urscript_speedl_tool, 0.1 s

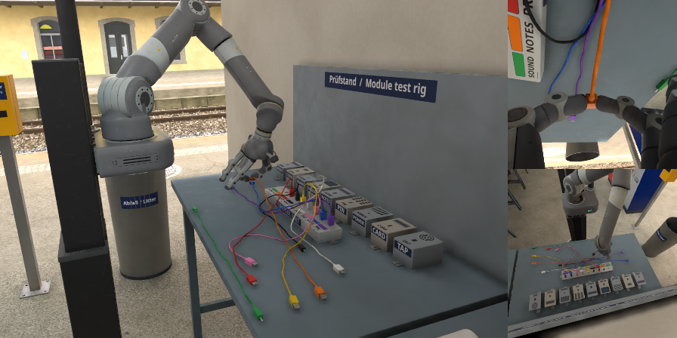R -31 458 1420, -29 94 19, -81 -13 -58, 9, tips 0 -19 157, 30 107 171, 0 14 160, -30 95 176. Base. Camera 554, -1 28 96, 100 3 0

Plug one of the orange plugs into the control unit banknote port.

speedl(in_tool([0.030, -0.064, -0.094, 0.01, 1.00, 0.31]), a=5)
rq_move(255)
set_thumb([0.000, 0.021, -0.016])
set_index([0.000, 0.000, 0.000])
set_middle([0.000, -0.030, -0.030])
set_ring([0.000, 0.000, 0.000])
set_base([0.000, 0.000, 0.00])
